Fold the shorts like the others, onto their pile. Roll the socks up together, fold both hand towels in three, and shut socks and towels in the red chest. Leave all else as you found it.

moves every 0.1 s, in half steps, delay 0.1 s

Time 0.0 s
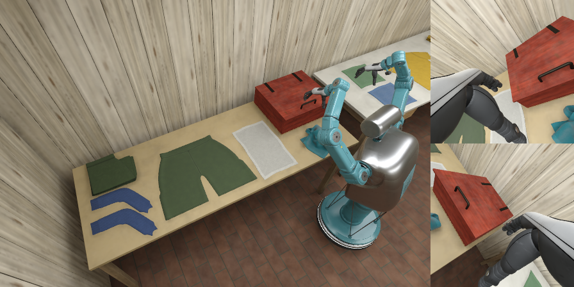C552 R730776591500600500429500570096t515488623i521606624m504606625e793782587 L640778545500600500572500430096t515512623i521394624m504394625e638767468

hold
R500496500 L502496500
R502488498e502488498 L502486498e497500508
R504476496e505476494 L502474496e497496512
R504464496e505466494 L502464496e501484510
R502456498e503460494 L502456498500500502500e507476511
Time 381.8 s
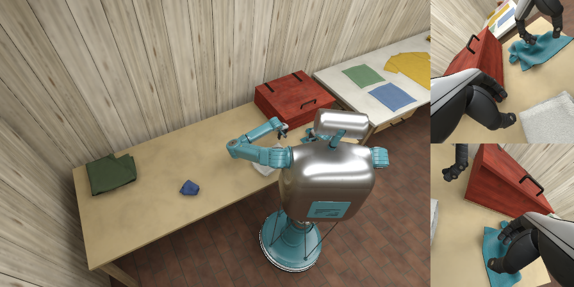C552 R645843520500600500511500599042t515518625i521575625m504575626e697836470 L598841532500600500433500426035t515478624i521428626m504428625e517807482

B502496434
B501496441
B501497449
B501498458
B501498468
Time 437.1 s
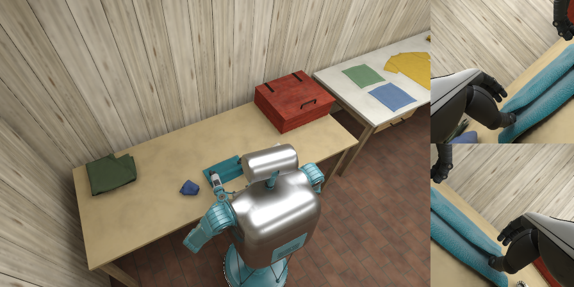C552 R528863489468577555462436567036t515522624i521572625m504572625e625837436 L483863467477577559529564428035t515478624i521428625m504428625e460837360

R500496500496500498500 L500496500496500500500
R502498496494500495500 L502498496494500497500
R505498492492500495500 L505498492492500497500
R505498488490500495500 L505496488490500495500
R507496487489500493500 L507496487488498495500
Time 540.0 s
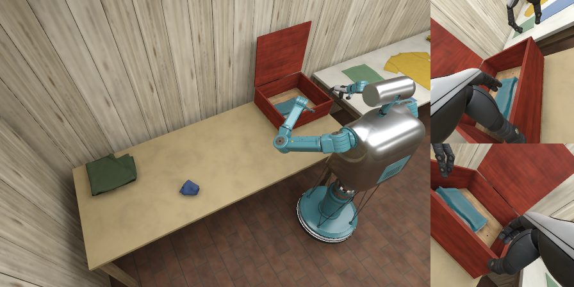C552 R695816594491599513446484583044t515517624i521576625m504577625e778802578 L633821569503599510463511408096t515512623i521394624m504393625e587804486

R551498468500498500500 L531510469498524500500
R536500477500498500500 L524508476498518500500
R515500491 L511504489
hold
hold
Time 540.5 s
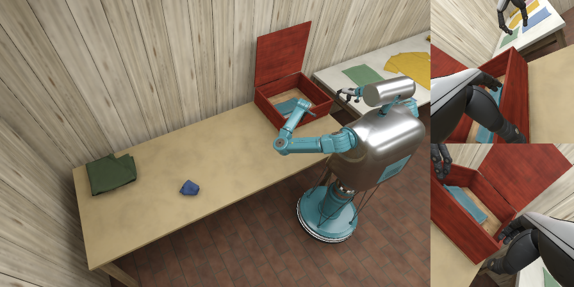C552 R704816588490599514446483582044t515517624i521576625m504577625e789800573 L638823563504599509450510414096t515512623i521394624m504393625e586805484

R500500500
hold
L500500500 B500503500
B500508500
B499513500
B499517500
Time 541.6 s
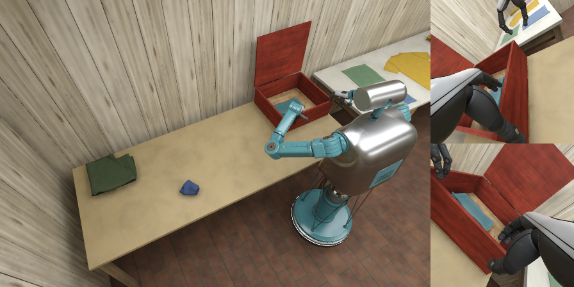C552 R689816581490599514446483583044t515517624i521576625m504577625e776800567 L624823555505600509450510414096t515512623i521394624m504393625e573805477

B498545500
B498549500
B497552500
B497555500
B497559499
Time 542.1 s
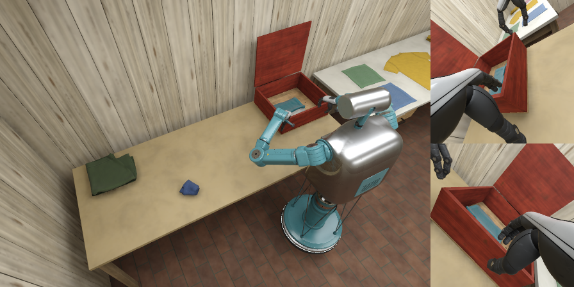C552 R666816568490599514446483583044t515517624i521576625m504577625e754800554 L600823543505600509450510414096t515512623i521394624m504393625e550805465

B498562499
B498565500
B497567500
B496568499
B497570499
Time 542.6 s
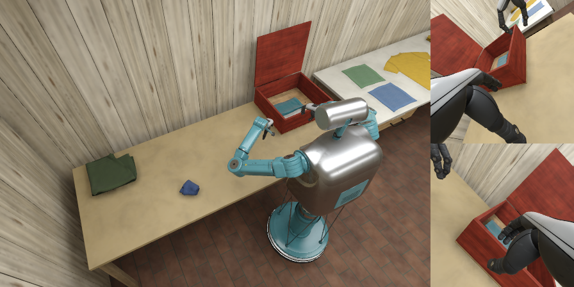C552 R638816553490599514446483583044t515517624i521576625m504577625e723800538 L572823528505600509450510414096t515512623i521394624m504393625e519805449

B497571499
B497572500
B496573500
B496573499
B497573499
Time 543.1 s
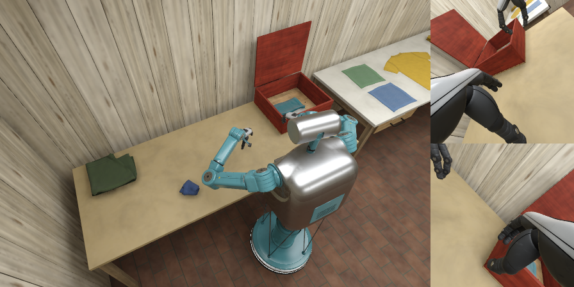C552 R603816534490599514447483583044t515517624i521576625m504577625e688800519 L537823509505600509449510414096t515512623i521394624m504393625e484805430

B497572500
B497571500
B497570499
B497569499
B497567500
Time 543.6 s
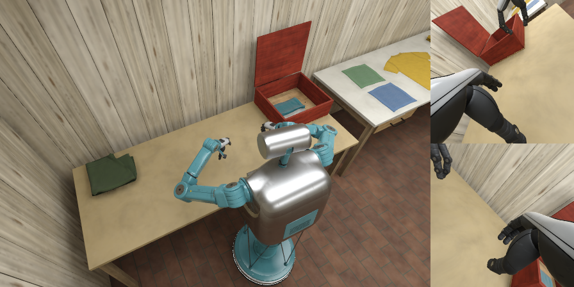C552 R564816514490599514447483583044t515517624i521576625m504577625e652800500 L498823489505600509449510414096t515512623i521394624m504393625e449805412

B497565500
B497562499
B497559499
B497556500
B498552500
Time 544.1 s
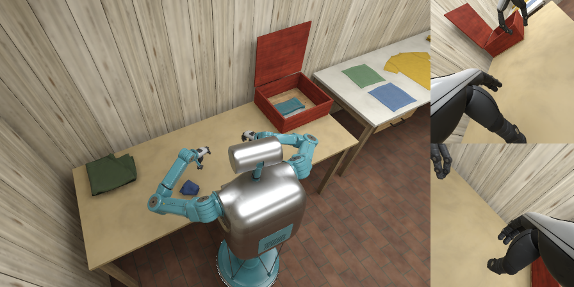C552 R533816498490599514447483583044t515517624i521576625m504577625e621800483 L467823473505600509449510415096t515512623i521394624m504393625e417805395

B498548500
B498545500
B498541499
B498537499
B499532500
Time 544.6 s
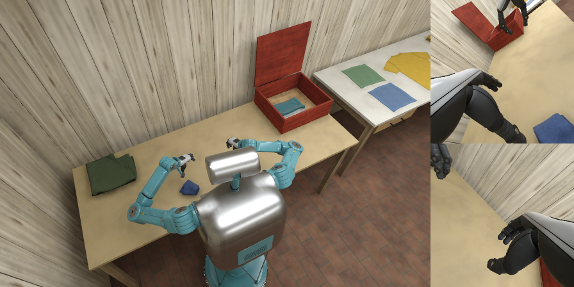C552 R511816486491599514447483583044t515517624i521576625m504577625e598800471 L445823461505599509449510415096t515512623i521394624m504393625e394805383

B499527500
B499522500
B499517500
B499512500
B500508500
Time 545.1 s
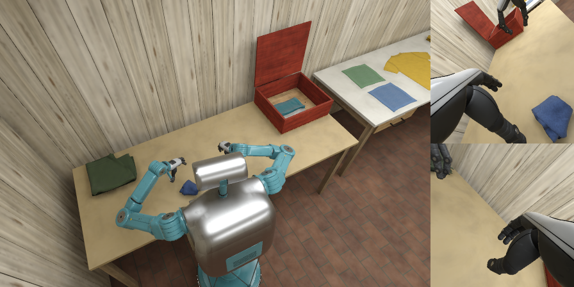C552 R499816480491599514447483583044t515517624i521576625m504577625e585800464 L433823455505599509449510415096t515512623i521394624m504393625e381805377

hold
hold
hold
hold
hold
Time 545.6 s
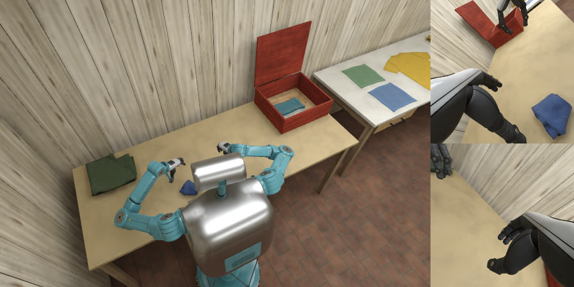C552 R499816479490599514447483583044t515517624i521576625m504577625e583800464 L433823455505600509449510415096t515512623i521394624m504393625e379805376

hold
hold
L508510499
L516520495498498500500
L525532492498496502500
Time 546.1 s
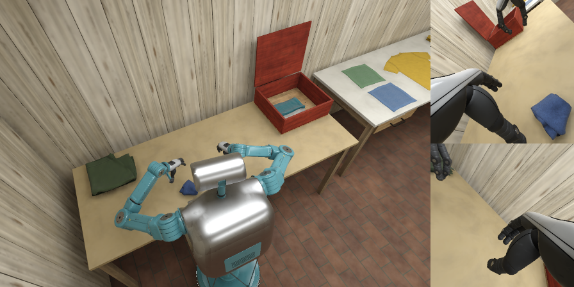C552 R498816479490599514447483583044t515517624i521576625m504577625e583800464 L433824455505600509449510414096t515512623i521394624m504393625e379805376

L529540493496496502500
L529544493496498502500
L525544494496496502500
L523544494498496502500
L521546494498496502500
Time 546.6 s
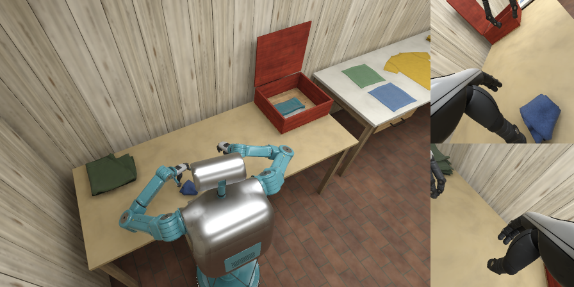C552 R498816479490599514447483583044t515517624i521576625m504577625e583800464 L440834453503600506452506413096t515512623i521394624m504393625e383811376

L516546495498498502500
L512548497496498502500
L510548499
L508548499498498502500
L506550499
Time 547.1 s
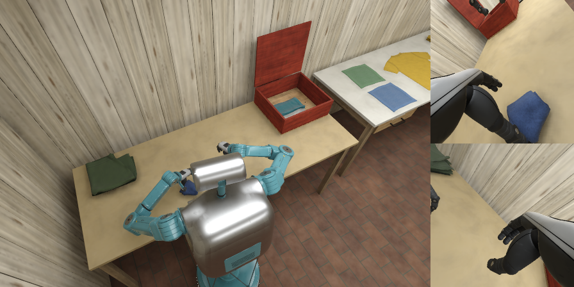C552 R498816479490599514447483583044t515517624i521576625m504577625e583800464 L444846452502600503454503411096t515512623i521394624m504393625e387816375

L506548499
L504542498498500500500
L502530500
L500518500
hold
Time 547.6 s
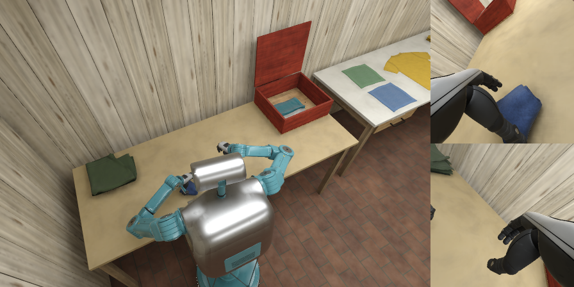C552 R498816479490599514447483583044t515517624i521576625m504577625e583800464 L445858451501600501454502411096t515512623i521394624m504393625e390820372

hold
hold
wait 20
L500510500
L502518498
L502524498
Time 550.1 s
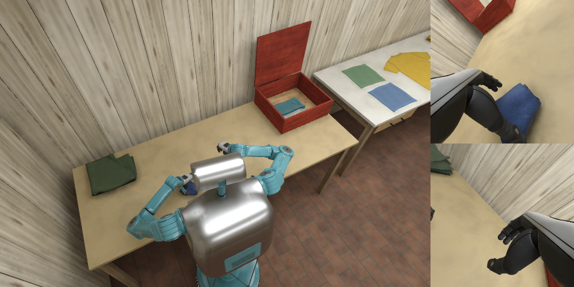C552 R498816479490599514447483583044t515517624i521576625m504577625e583800464 L445860451501600501454502411096t515512623i521394624m504393625e390821372

L502526498
L502526498500500502500
L502526498
L502526498
L502522498
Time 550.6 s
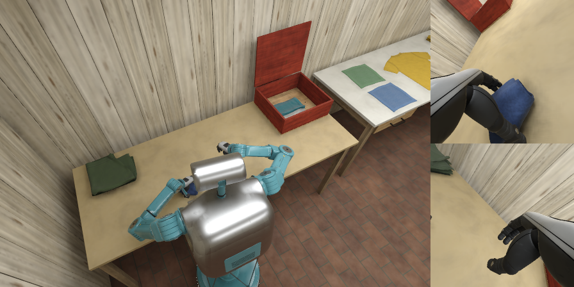C552 R498816479490599514447483583044t515517624i521576625m504577625e583800464 L446867451500600501454501411096t515512623i521394624m504393625e392823370

L502512500
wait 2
L500500500
Lt500494502i500505502m500502500
Lt500488502i500512502m500508500
L500502500498502500500t500485501i500515501m500512500
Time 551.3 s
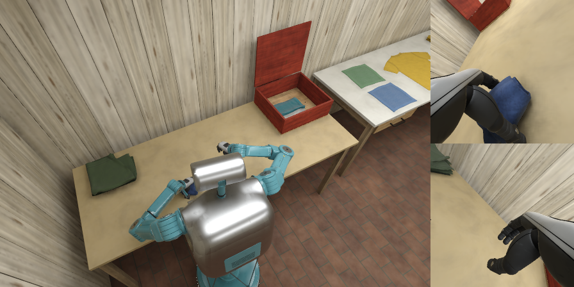C552 R498816479490599514447483583044t515517624i521576625m504577625e583800464 L446869451500600501454501411096t515511623i521395624m504394625e392824370

Lm500512500
Lt500492499i500508499m500512500
Lt500490500i500511500m500512500
Lt500487500i500512500m500512500
Li500505500m500511500
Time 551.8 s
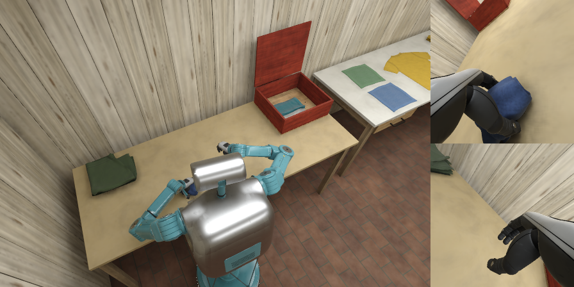C552 R498816479490599514447483583044t515517624i521576625m504577625e583800464 L446869450500600500454500411064t515492624i521415625m504412625e392824370

Lt500497500i500505500m500505500
Lt500498500m500504500
Lm500501500
Lt501493499i500504499m500503499
Lt501492499i500505499m500504499
